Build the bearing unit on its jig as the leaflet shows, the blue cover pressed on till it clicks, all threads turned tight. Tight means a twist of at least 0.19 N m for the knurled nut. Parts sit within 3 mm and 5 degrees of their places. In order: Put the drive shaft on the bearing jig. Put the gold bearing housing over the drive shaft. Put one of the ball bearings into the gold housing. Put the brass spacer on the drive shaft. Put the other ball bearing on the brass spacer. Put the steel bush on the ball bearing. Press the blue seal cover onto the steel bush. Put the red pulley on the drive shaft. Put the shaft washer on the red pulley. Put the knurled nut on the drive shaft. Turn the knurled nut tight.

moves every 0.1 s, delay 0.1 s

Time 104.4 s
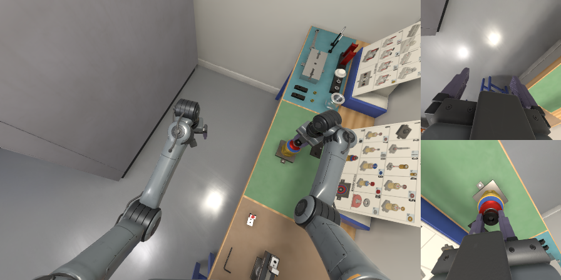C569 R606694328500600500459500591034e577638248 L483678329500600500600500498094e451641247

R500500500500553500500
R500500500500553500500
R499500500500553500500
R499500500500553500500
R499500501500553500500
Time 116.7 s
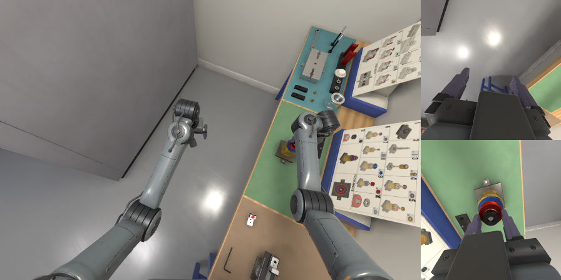C569 R606695328500600500413500550047e575634256 L483678329500600500600500498094e451641247

R500500500500457500500
R500500500500448500500
R500499500500447500500
R500500500500447500500
R501500500501447500500
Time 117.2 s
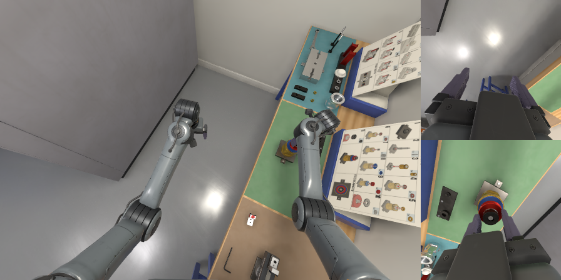C569 R606694328500600499405500468047e576637250 L483678329500600500600500498094e451641247

R500500500501447501500
R500500500500447501500
R500500500500448500500
R500500500500448500500
R499500500500447501500
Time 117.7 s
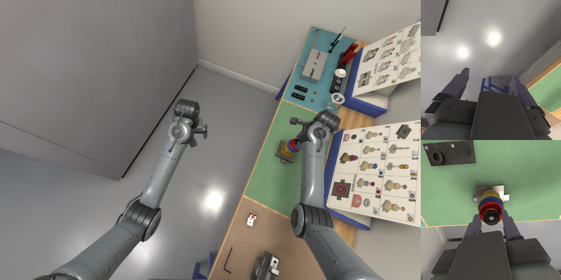C569 R606695328500600500477500403047e576640245 L483678329500600500600500498094e451641247

R500500500500447501500
R500500500500447500500
R500500500500447500500
R500500500500448501500
R500500500500447501500
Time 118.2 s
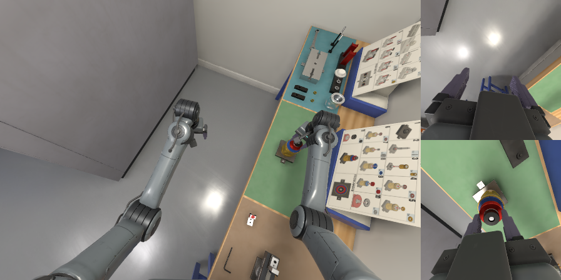C569 R606695328500600499577500437047e575641243 L483678329500600500600500498094e451641247

R500500500500447500500
R500500500500448500500
R501500500500447501500
R500500501500447501500
R500500500500447500500e506495509
